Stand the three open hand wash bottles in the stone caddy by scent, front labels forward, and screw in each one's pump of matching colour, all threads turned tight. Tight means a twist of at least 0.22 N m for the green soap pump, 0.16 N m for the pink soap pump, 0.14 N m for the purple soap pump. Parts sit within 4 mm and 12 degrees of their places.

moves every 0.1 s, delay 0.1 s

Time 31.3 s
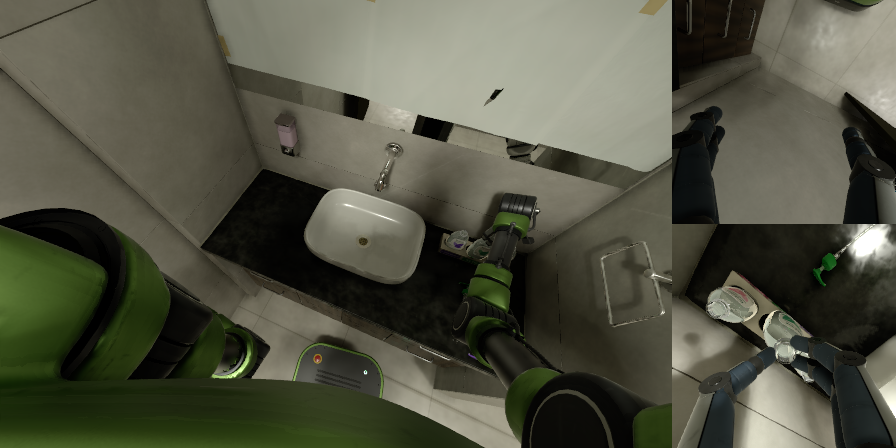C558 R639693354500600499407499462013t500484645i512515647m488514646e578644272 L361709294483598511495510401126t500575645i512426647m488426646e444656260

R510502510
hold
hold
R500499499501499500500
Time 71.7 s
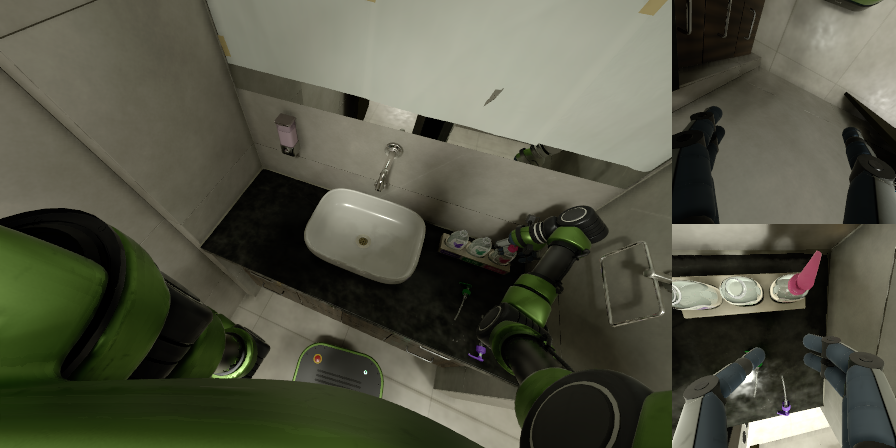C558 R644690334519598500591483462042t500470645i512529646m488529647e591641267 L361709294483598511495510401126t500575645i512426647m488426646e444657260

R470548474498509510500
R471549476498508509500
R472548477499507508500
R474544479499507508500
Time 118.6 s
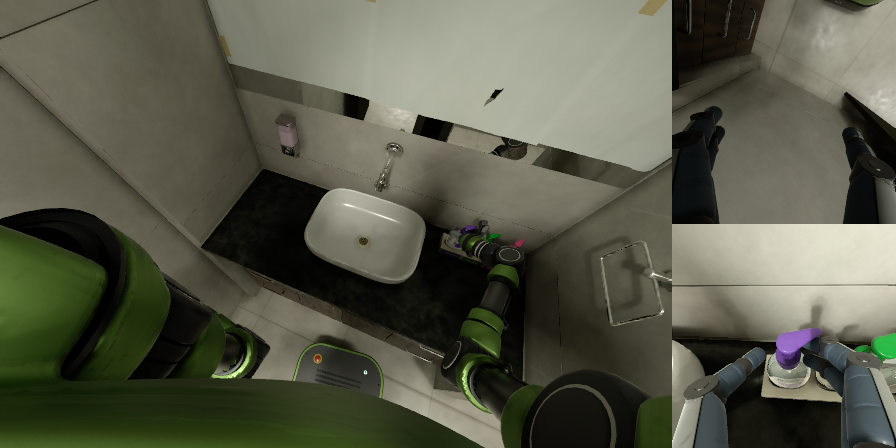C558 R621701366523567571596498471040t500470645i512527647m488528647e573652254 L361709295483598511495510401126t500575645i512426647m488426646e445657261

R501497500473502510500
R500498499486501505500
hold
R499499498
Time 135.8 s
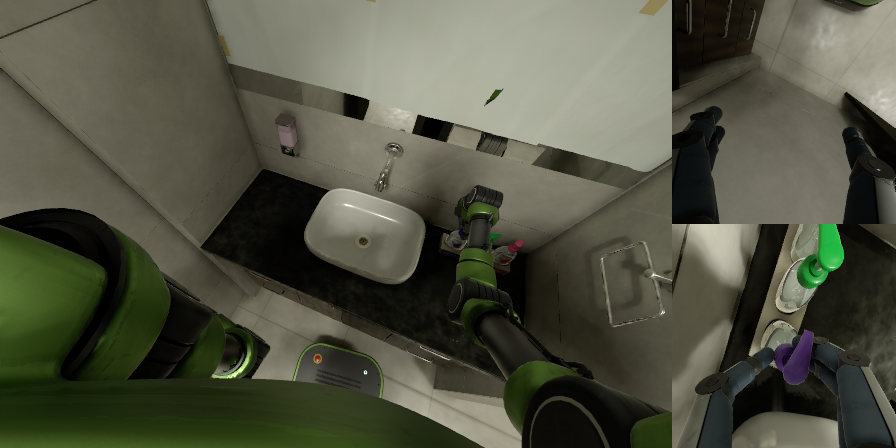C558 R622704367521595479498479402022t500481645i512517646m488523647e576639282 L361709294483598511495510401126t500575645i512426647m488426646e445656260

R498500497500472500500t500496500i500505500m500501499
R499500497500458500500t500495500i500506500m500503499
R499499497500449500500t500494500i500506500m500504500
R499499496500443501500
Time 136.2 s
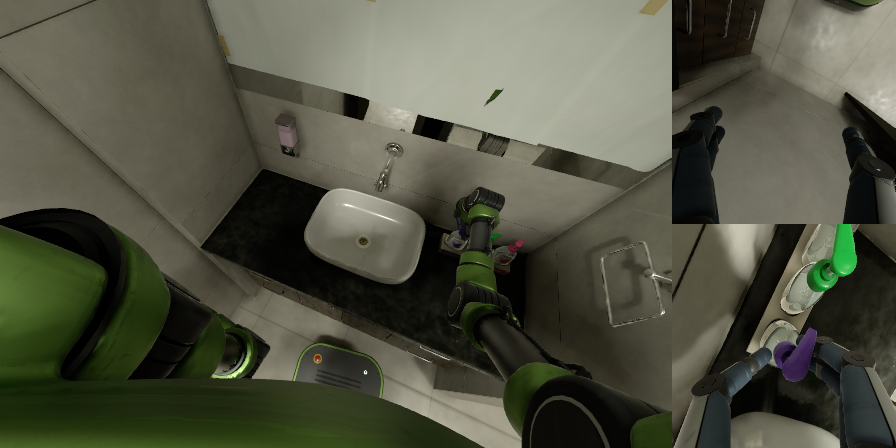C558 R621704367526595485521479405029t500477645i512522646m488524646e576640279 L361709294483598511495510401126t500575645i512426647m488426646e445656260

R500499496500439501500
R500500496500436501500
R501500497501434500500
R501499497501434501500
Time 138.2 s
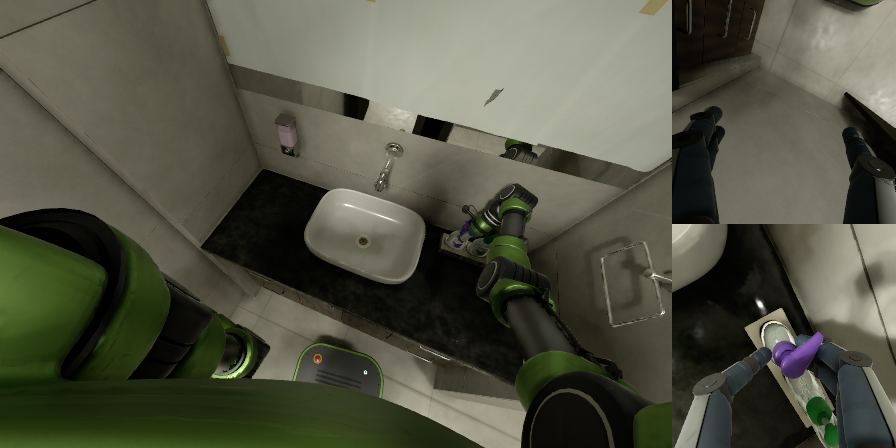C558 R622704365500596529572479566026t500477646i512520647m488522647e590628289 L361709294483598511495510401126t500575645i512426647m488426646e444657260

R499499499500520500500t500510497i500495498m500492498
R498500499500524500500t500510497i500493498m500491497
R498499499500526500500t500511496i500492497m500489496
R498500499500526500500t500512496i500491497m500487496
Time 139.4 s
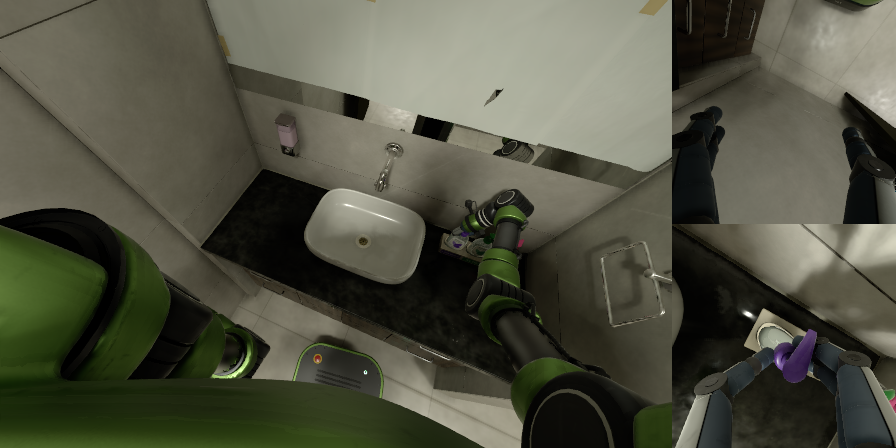C558 R621704366515596524596480520020t500482644i512517646m488520647e586635282 L361709294483598511495510401126t500575645i512426647m488426646e444657260

hold
R500499498500493500500
R500499498500486500500t500511496i500492497m500487495
R501499499500484500500t500504499i500497499m500496499
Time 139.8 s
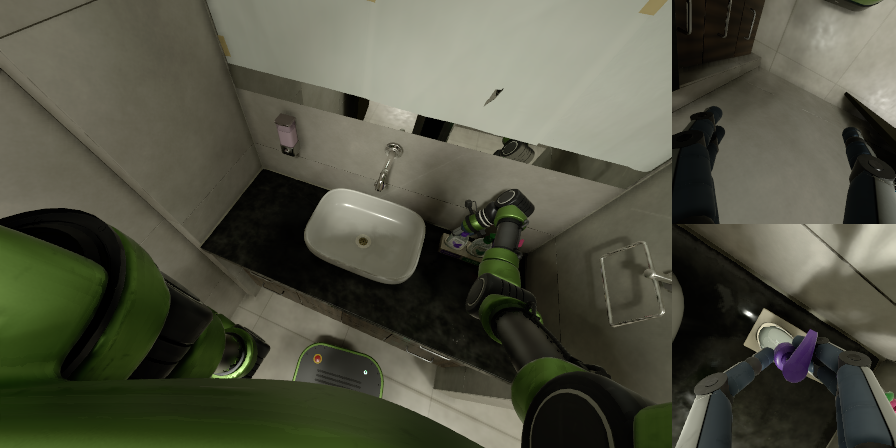C558 R621704366515596525595480522020t500482644i512518646m488520647e586635282 L361709294483598511495510401126t500575645i512426647m488426646e444656260

R502499499501488500500t500499500i500501500m500501500
Rt500498500i500502500m500502500
R502498499t500497500i500503500m500503500
R501492499500503500500t500497500i500504500m500504500
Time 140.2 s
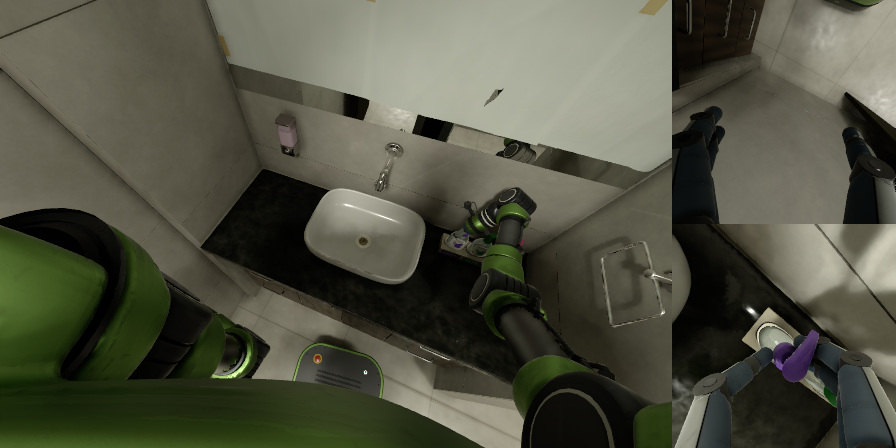C558 R622704366511596527591480537024t500479644i512519646m488522647e587633284 L361709294483598511495510401126t500575645i512426647m488426646e444656260

R500484499500508500500t500491501i500509501m500507500
R499474499500514500500
R499467499500519500500t500495501i500505501m500503500
R499460498501522500500t500497500i500503500m500502500
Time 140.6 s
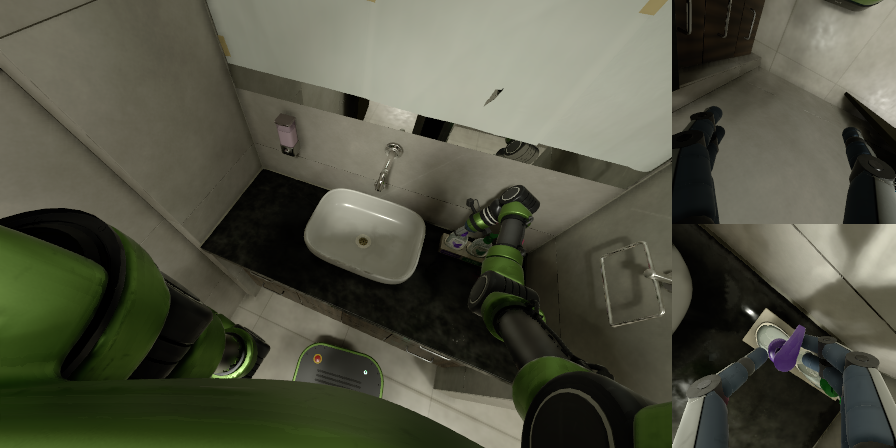C558 R622699366513596526593479529038t500472645i512526647m488528647e587634283 L361709294483598511495510401126t500575645i512426647m488426646e444656260

R498457494502524499500t500496500i500504500m500503500
R497454488504525499500t500497500
R495455479506524498500t500497500i500504500m500503500
R494462468508519497500t500496500i500504500m500504500
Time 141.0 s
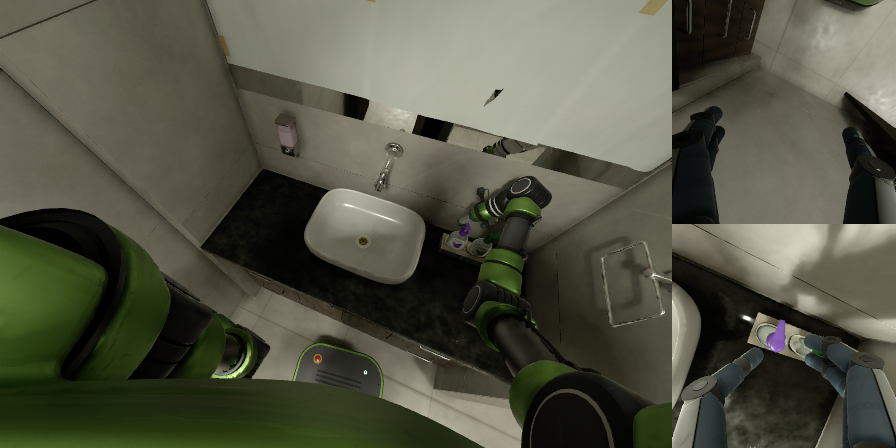C558 R622685364521595524598478502046t500468645i512531647m488531647e583639278 L361709294483598511495510401126t500575645i512426647m488426646e444656260

R493471458510514495500i500504500
R493486450510506493500t500495500i500505500m500505500
R493498445509499492500
R493508445507493491500t500496500i500505500m500505500
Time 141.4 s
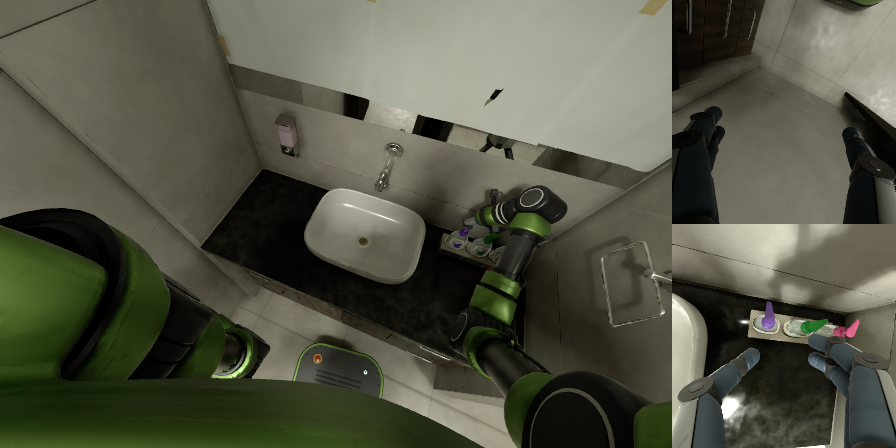C558 R620674352531591529595474481054t500464645i512535647m488535647e576648264 L361709294483598511495510401126t500575645i512426647m488426646e445656260

R493513449506491492500t500497500
R494515458504491493500t500497500i500503500m500503500
R496513468503493494500
R498508481501495496500
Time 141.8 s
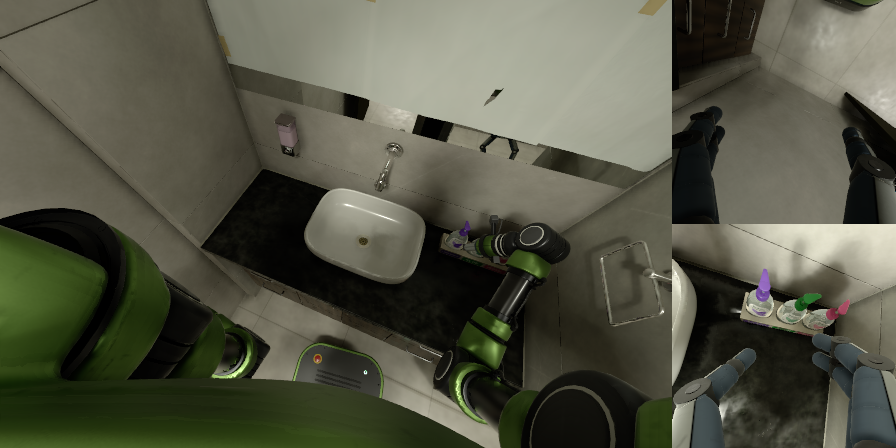C558 R617677335536585539593466487063t500460645i512539647m488539647e566655246 L361709295483598511495510401126t500575645i512426647m488426646e445657261

hold
hold
hold
hold
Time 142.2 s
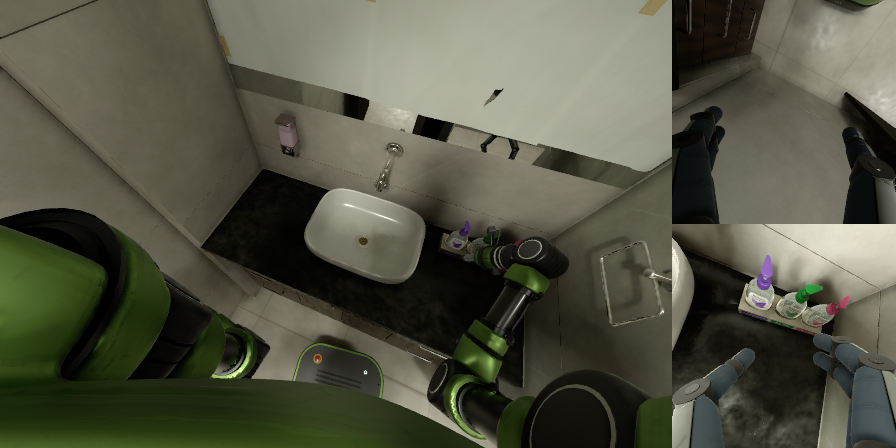C558 R617679330537583542592463491064t500459645i512540647m488540647e563656241 L361709295483598511495510401126t500575645i512426647m488426646e445657261

hold
hold
hold
hold
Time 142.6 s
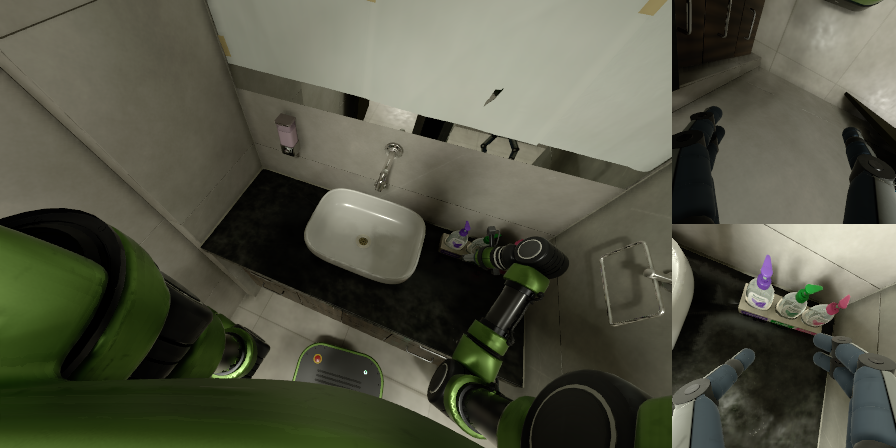C558 R617679330537583542593463491064t500459645i512540647m488540647e563656241 L361709295483598511495510401126t500575645i512426647m488426646e445657261

hold
hold
hold
hold
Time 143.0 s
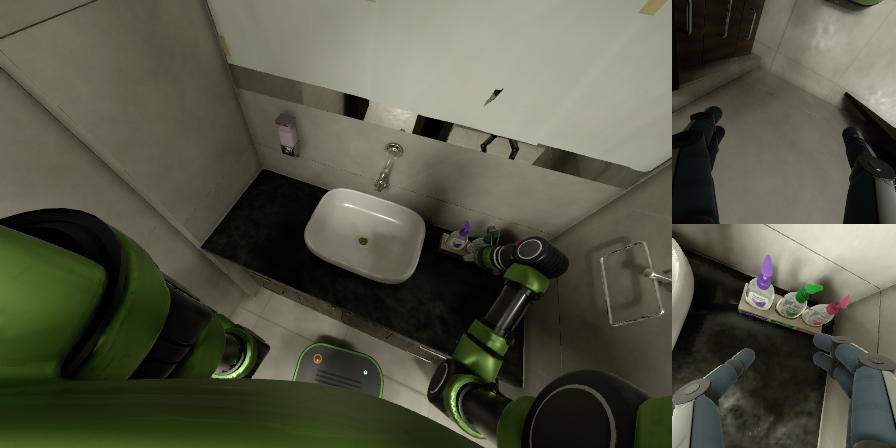C558 R617679330537583542593463491064t500459645i512540647m488540647e563656241 L361709295483598511495510401126t500575645i512426647m488426646e445657261

done
